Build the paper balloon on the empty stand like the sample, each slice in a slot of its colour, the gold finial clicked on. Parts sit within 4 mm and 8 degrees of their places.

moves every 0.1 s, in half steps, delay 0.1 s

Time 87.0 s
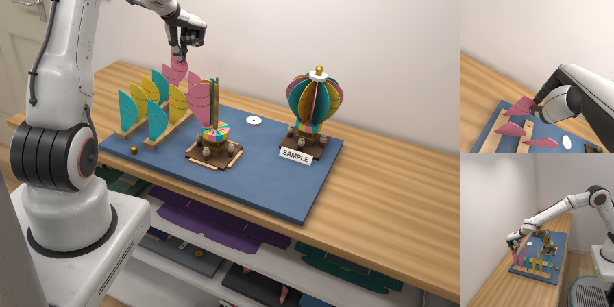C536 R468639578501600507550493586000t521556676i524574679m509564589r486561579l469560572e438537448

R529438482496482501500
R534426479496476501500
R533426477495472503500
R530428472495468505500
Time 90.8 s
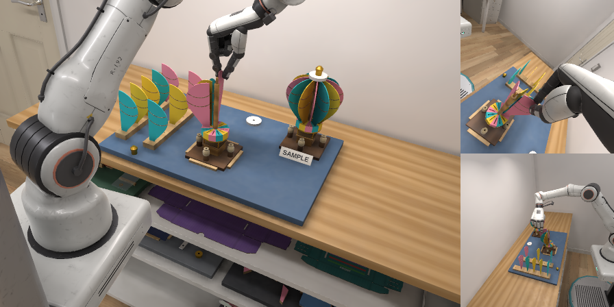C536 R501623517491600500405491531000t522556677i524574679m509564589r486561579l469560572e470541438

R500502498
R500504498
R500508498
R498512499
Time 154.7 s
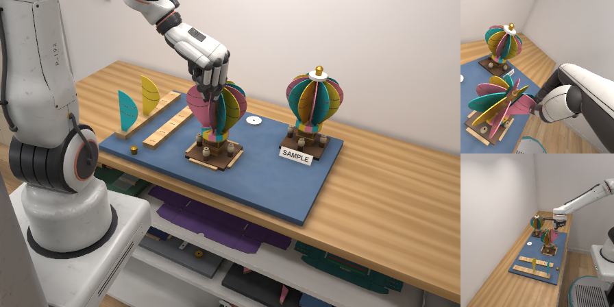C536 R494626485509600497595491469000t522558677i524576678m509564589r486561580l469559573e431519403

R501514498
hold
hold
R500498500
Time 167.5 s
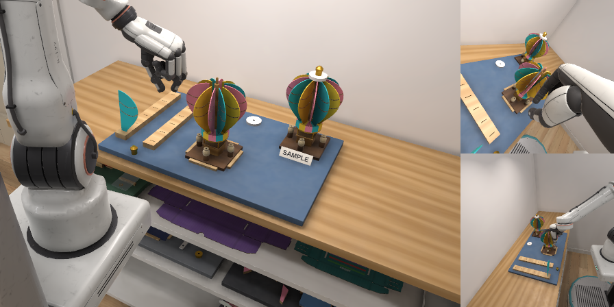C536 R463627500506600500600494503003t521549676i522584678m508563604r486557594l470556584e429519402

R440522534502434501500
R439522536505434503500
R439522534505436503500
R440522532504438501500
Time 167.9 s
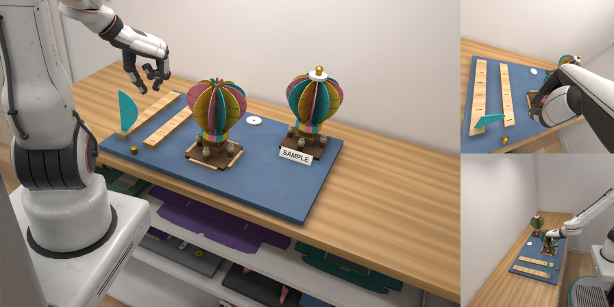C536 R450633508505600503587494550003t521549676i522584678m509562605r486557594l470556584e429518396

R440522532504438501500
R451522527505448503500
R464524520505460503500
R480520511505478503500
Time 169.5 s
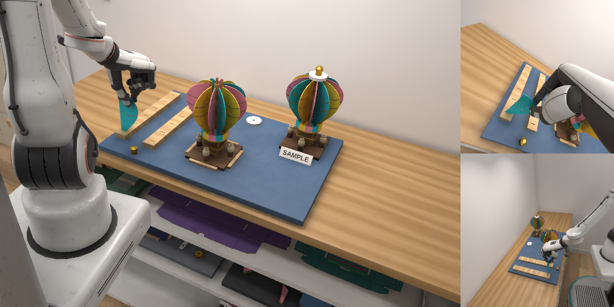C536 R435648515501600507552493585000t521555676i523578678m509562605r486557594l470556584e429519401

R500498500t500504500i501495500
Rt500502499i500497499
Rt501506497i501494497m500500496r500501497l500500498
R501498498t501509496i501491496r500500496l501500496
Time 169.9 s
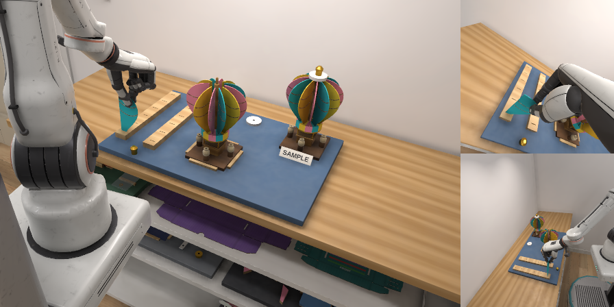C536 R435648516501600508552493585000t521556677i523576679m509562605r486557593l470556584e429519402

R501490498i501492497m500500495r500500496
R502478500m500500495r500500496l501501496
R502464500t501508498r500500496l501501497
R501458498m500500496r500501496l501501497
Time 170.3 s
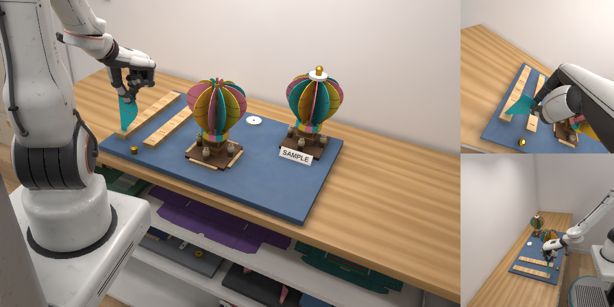C536 R435645516501600508552493585000t521558676i523576678m509562599r486557588l470557579e429519400

R500470498m500500496r499501496l500501497
hold
Ri501491497m500500496r499501496l500501497
Rm500500496l500501497
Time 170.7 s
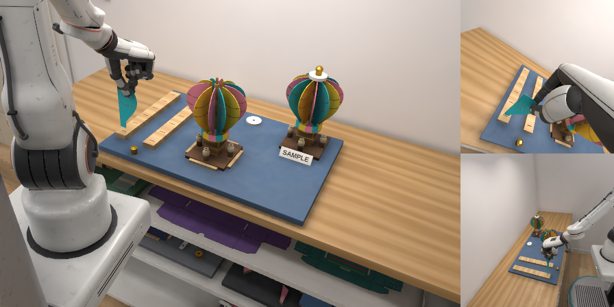C536 R435640516501600508552493585000t521558676i523576678m509562594r486558584l470558576e429518396

R503498497500502500500
R507494496500510500500m500501497r500502498l500501498
R513490493500522500500
R521486486499538502500
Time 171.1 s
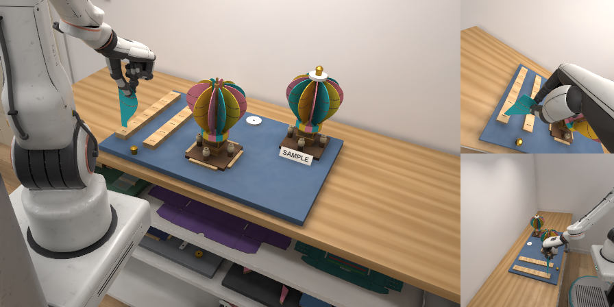C536 R436640515502600508556493582000t521557676i523576678m509563590r486559580l469559572e429518396

R529482482499552502500m500501499r500502499
R534482479496560501500
R534482479496564501500
R535484477496566501500
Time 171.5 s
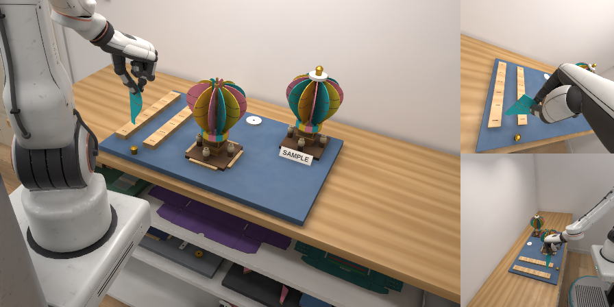C536 R442636512502600506581494559000t521557676i523576678m509564589r486561579l469560572e429518398

R535484477498566499500
R533484477498566499500
R531484476496566499500
R533484475496568499500
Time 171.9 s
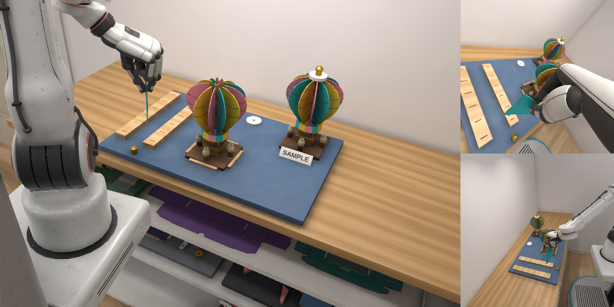C536 R450632506505600504600495507000t521557676i523576678m509564589r486561579l469560572e428519405

R533484475498568499500
R533484475498566499500
R533484475498566499500
R533486477496566499500
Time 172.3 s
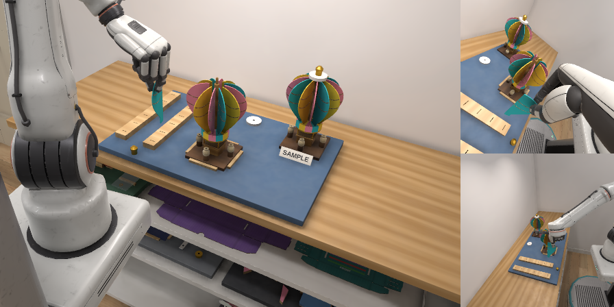C536 R456628501506600501591495458000t521557676i523576678m509564589r486561579l469560572e427521415

R533486477496566499500
R533484477496568499500
R531484478496566499500
R530486478498562499500
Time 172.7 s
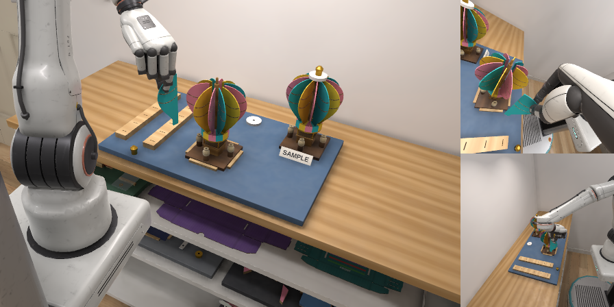C536 R463624496506600496559493420000t521557676i523576678m509564589r486561579l469560572e430524425

R528488481498556499500
R523490484498542500500
R515494488498528500500
R508496492498514500500
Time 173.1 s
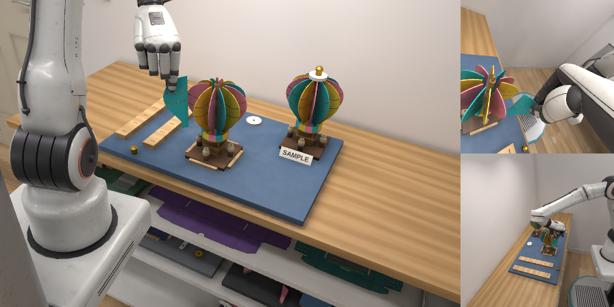C536 R468622493504600493526492404000t521557676i523576678m509564589r486561579l469560572e435526431

hold
hold
R500498498
hold
hold
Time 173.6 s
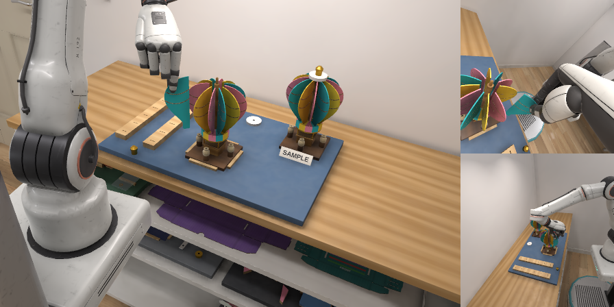C536 R468622492504600492522491403000t521557676i523576678m509564589r486561579l469560572e436527432

hold
R511500501
R524502504
R540504511
R549504514500502500500
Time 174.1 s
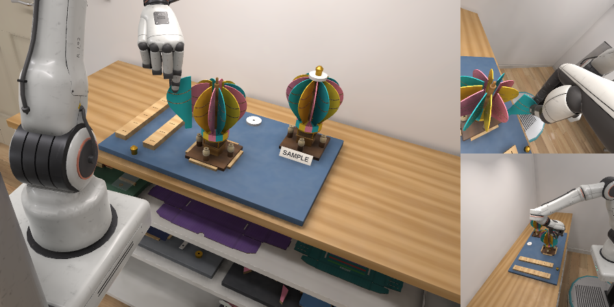C536 R470622493504600491522491403000t521557676i523576678m509564589r486561579l469560572e437528433

R549504512
R542504510
R528502505
R515500502
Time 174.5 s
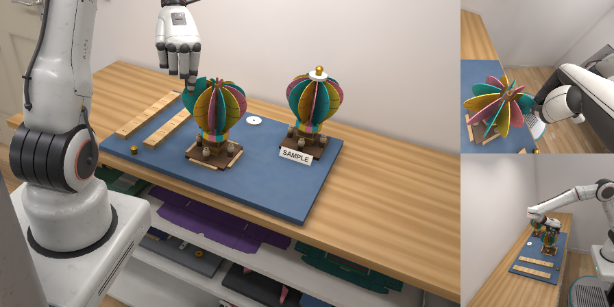C536 R480624496503600491521490403000t521557676i523576678m509564589r486561579l469560572e441530438

R506498500
hold
hold
hold
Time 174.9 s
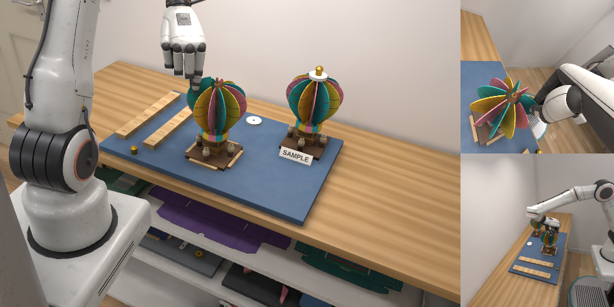C536 R482624497504600491521491403000t521557676i523576678m509564589r486561579l469560572e441531439

hold
hold
hold
R499498496
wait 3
R501502496
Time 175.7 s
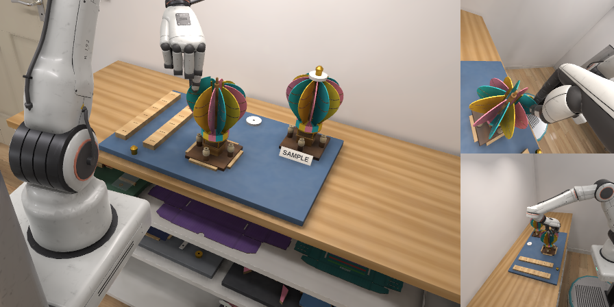C536 R482624497504600491521491403000t521557676i523576678m509564589r486561579l469560572e441531438

R501504496
R500508498t502508497i501492497
R500510498
hold
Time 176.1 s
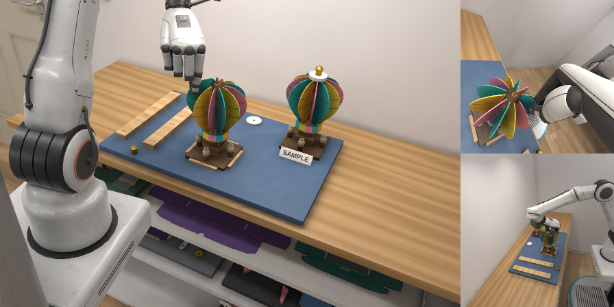C536 R482625497504600491521491403000t522557676i523576678m509564589r486561579l469560572e441531439

hold
hold
R500506498
R500514498
R501516498
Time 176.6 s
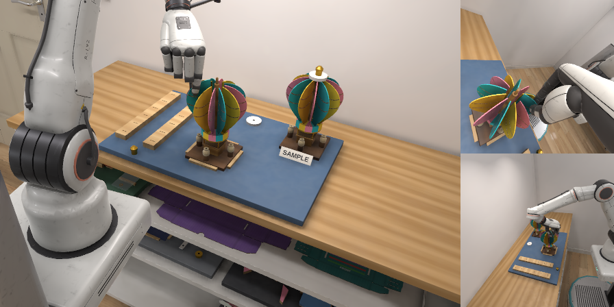C536 R482626497504600491521491403000t522557676i523576678m509564589r486561579l469560572e441531439

R501512498
hold
R499502496
hold
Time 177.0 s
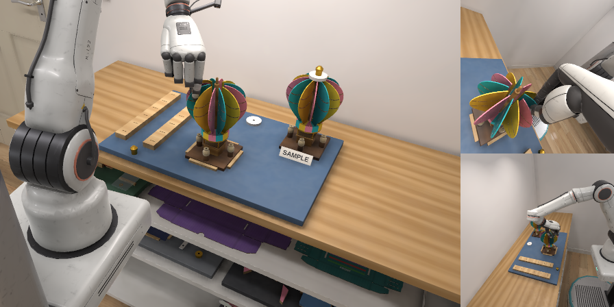C536 R482629497504600491521491403000t522557676i523576678m509564589r486561579l469560572e442532440

hold
Rt502506498i501494498
R500500498t500502499i500498499
Rt500499500i500501500
Rt500499500i500501500
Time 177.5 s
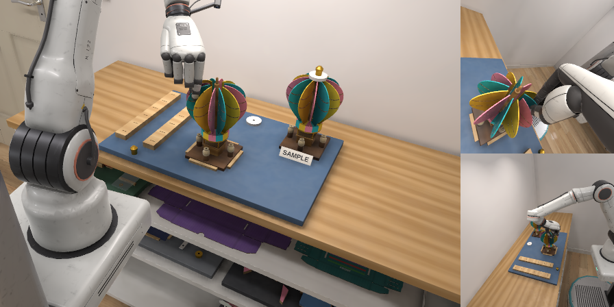C536 R482630497504600491521491403000t522556676i523576678m509564589r486561579l469560572e442532440

Rt500498500i500502500
Rt500498500i499503500
R499492496t500495500i499506500m500499502r500499502l500499502
R499486496m500501505r500500505
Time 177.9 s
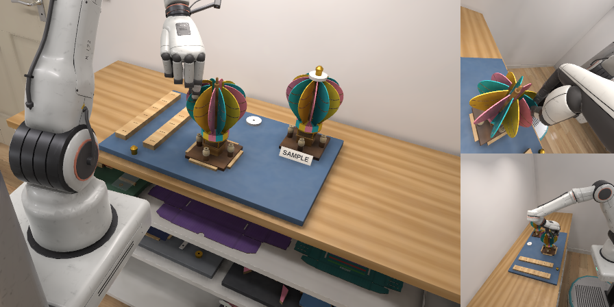C536 R482630497504600491521491403000t521554676i523578678m509564589r486561579l469559572e442532440

R497476497m500499507r500497508l501497507
R497470497t500498501m500498511r500498504l501498504
R497472497i500501500r500496506l501498508
R499480496m500501505r500497505
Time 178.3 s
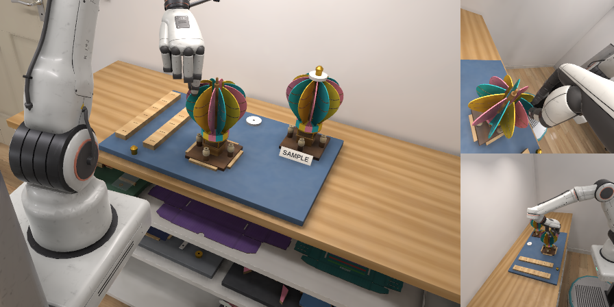C536 R482624496504600492521491403002t521550676i522583678m509562600r486559586l469556578e441531438

R500490498m500500503l501499506
Rm500500503r500500503
hold
Rr500501502
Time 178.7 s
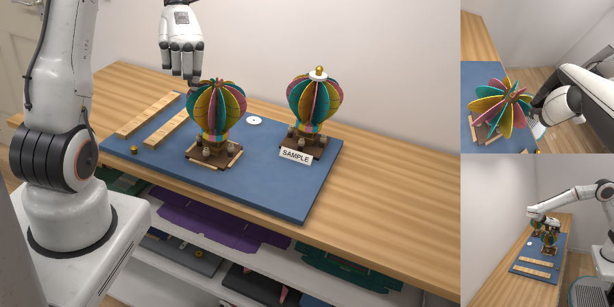C536 R481623496504600491521491403003t521549677i523584678m509562604r486556592l470555584e441530438

hold
Rt500493501i499510502
Rt500474503i498531504
Rt500452502i498548502
Rt500446497i500549496
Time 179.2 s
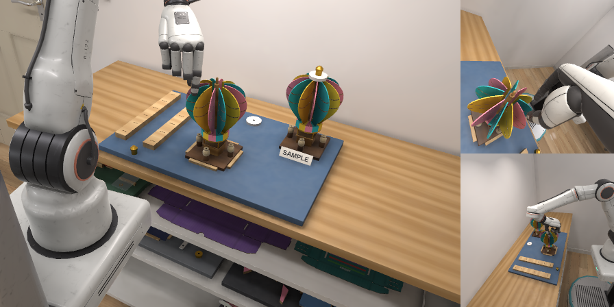C536 R481623496504600491521491403030t521533679i521605682m509562605r486557594l470555585e441530438

Rt500461495i501533494
hold
hold
hold
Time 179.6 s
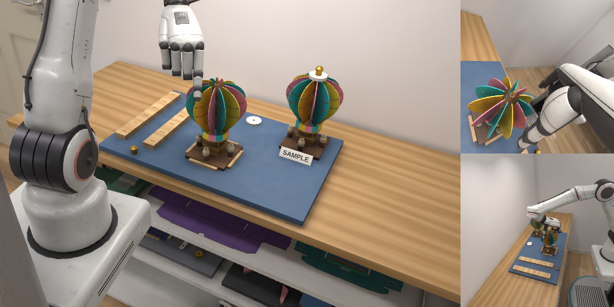C536 R481623496504600491521491403097t521485675i522644678m509562605r486557594l470555585e441530438

R508496500502496500500t501502501i500498501
R519494503502492500500t501508501i500492500
R535490508502486500500t500511501i500489500
R549488514502478500500t500513501i500489500
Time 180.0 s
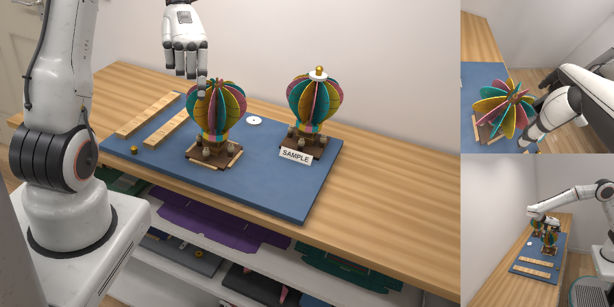C536 R484622497504600492525491404090t522489676i522637679m509562605r486557594l470555585e441530438

R556490519502476501500i500489500
R558492525504474499500i500488500
R556498527504474499500t500503498i500489500
R553502532504474499500t500508499i500489500
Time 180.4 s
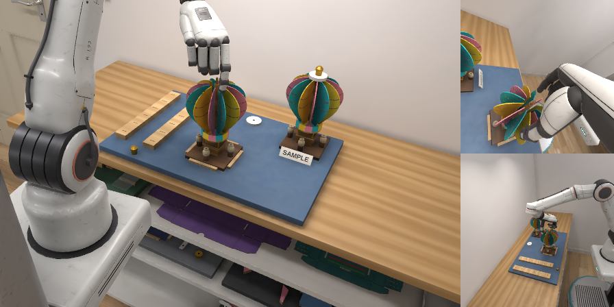C536 R497621503504600495543493410071t522500677i522623678m509562605r486557594l470555585e443531438

R548508535504474499500t500511500i500488493
R545514538502474500500t500512500i500488487
R541522539502474500500t500512500i500495491
R537528540504474501500t500510497i500497491
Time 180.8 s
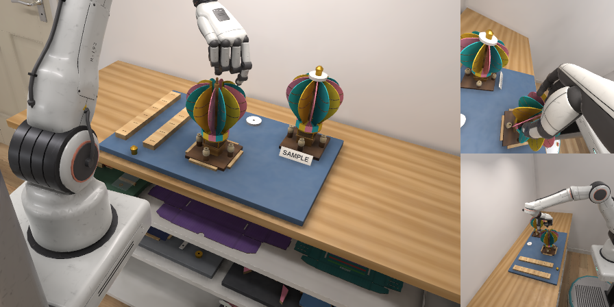C536 R507623511504600496560495420050t522513677i522606668m509562605r486557594l470555585e446534442

R533534539504476501500t500509492i501498494
R530536538502476500500t500510485i500498495
R528542538502476500500t501507496i500499501l500500499
R526544537502478501500t499504501i500495499m500499497r500501497l500501497
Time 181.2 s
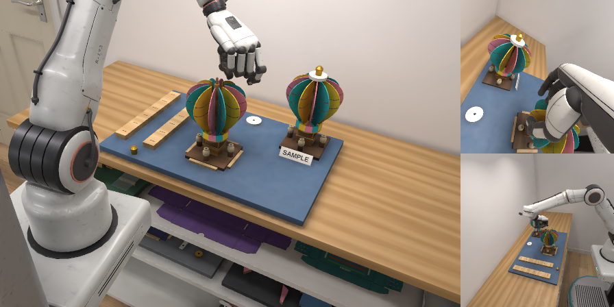C536 R515631520503600497574496433035t522527666i522604661m509562605r486557594l470555585e449538447

R526546537502478501500t499500499i500500499m500499501r499500500l500501500
R523546535502478501500i500501500m500500501l500500501
R519548534502478501500t500502496i500499500m499500500r499500500l501500500
R517548535502478500500t500500495i500501500m500500501r500500501l501500501
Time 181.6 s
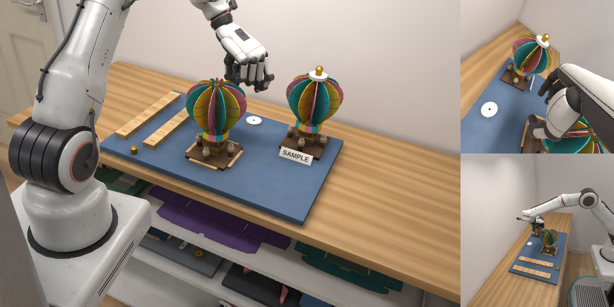C536 R520642528501600497584498446033t522529665i522603662m509562605r485557593l469556584e452543452

R517550535502478500500t500500499i500499499m499500500r501500500l501500500
R515552533502478501500t500502499i500497499m500500498r500501498l500500498
R514550531504478501500t501500498i500501500m500500501r500500501l500499500
R514550531504478499500t501500497m500500501r500500501l500500501
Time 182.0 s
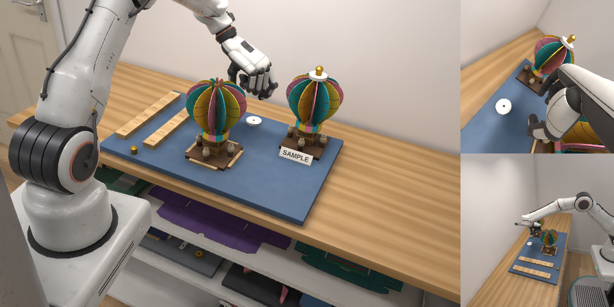C536 R524653536500600497592499461030t522530662i523601661m508562604r486557592l470556583e454549457

R514552531502478500500
R514552531502478500500
R516554531504478501500
R513552528504480501500
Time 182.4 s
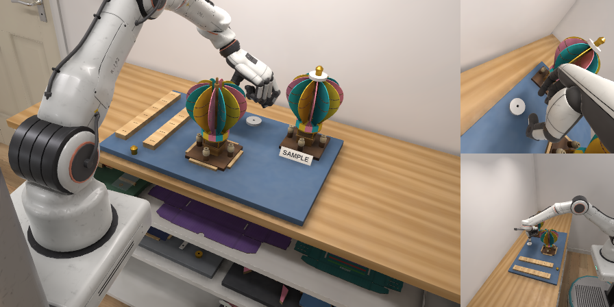C536 R528665543500600497597499477032t522530660i522603661m508562606r486557594l470556585e457555461

R510548522502484500500
R506542517502488500500
R502530510
R500520502504498499500
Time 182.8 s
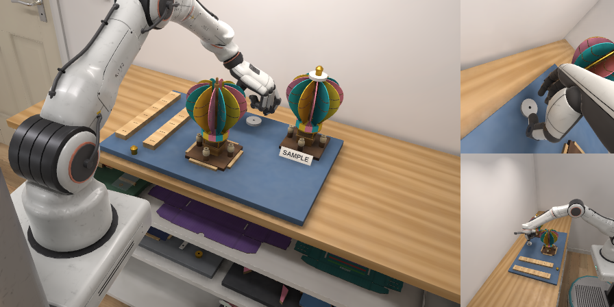C536 R530676548499600498599500488032t522530660i522603661m508562606r486557594l470556585e459561464

hold
R500502498
R500498498500500500500
hold
hold
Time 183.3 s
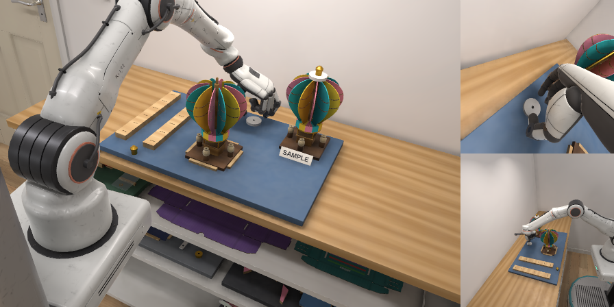C536 R530677548500600499599500488032t522530660i522603661m508562606r486557594l470556585e460562465

R499506496
R499516496
R499522496
R500518498
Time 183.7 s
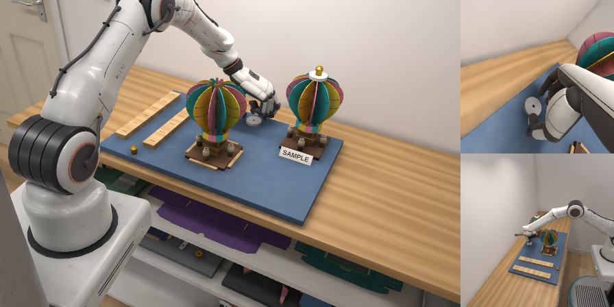C536 R530680547500600499599500488032t522530660i522603661m508562606r486557594l470556585e460563465

R500512498
R500506498
hold
hold
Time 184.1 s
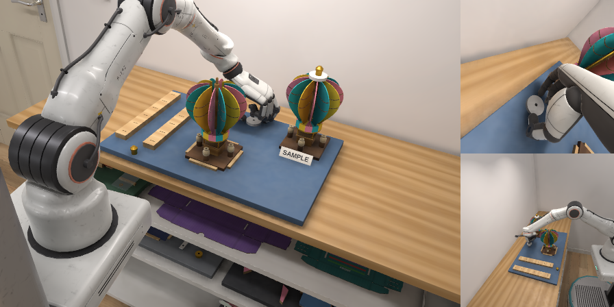C536 R530683547500600499599500488032t522530660i522603661m508562606r486557594l470556585e460564466

hold
R500500498t501504495i501496495
hold
R500502498i501496496
R500502498t500502499i500496500
Ri500495500
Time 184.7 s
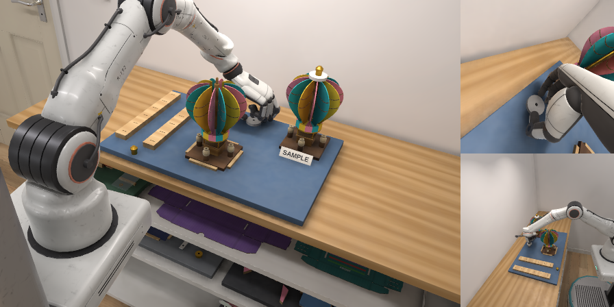C536 R530683547500600499599500488026t523533655i523599656m508562606r486557594l470556585e460564466

Rt500497502i500499500
Rt500500502i500498499m500500499r500500499l501500499
Rt500502501i500497499m501500496r500500496l501500497
R500496498i500498499m501500495l501500496
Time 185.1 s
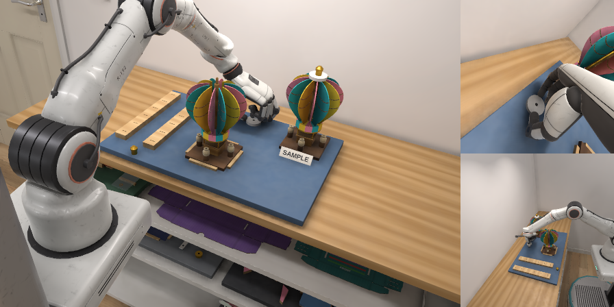C536 R530683547500600499599500488026t523532656i524597656m508562605r486557594l470556585e460564466

R500490498t500504497i500497499m500500495r500500496l500500496
R500484498m500500495r500500496l500501497
R500480498t501505498i501495499m500500496r500501496l500501497
R500478498i501494499m500500496r500501496l501501497
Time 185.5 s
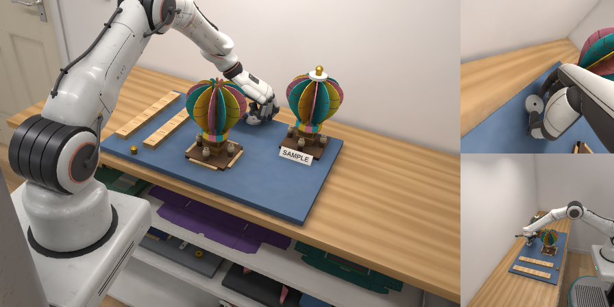C536 R530682547500600499599500488024t523534655i524596656m509562599r486557588l470556580e460564466

R500478498t501505498i501493498m500500496r500501496l501501497
R500478498t501505499i501495499m500500496r499501496l500501497
R500480498t500502500i500498500m500501497r499501497
R500486498t500502500i500499500m500502498r499502498l500501498
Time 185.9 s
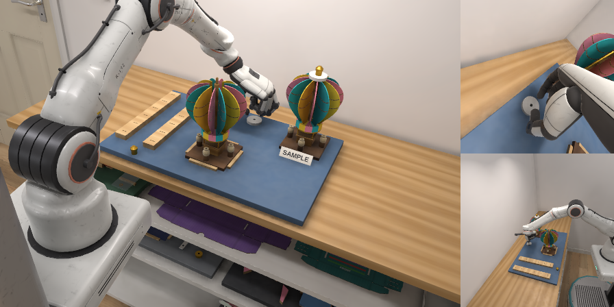C536 R530677547500600499599500488016t524539653i525590655m509562593r486558584l470558576e460561465

Rt500502501i500497502m500500513r500499511l501497510
Rt500504501l501497510
Rt500504501i500497501
Rt500505500i500495500
